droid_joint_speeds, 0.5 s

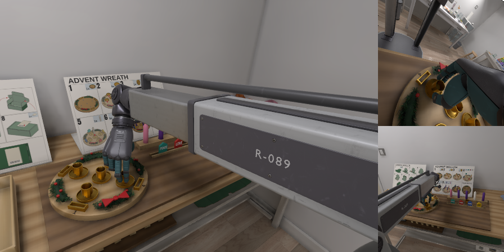R joints -7 80 232 23 -109 -142, 644 125 70, 1 1 -100, -87 50 0, 35, tips 14 23 122, 23 73 123, 6 73 123, -8 31 78, -18 32 70. Torso joints 693. Base. Camera 126 280 493, 73 -53 -43, -54 -84 10

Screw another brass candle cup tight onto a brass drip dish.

[0.00, 0.00, -0.002, 0.00, 0.00, 0.00, 0.76, 0.002, 0.010, 0.000, 0.000, -0.019, -0.001, 0.000, -0.016, -0.001, 0.000, 0.000, 0.000, 0.000, 0.000, 0.000, 0.000, 0.000, 0.000, 0.000]
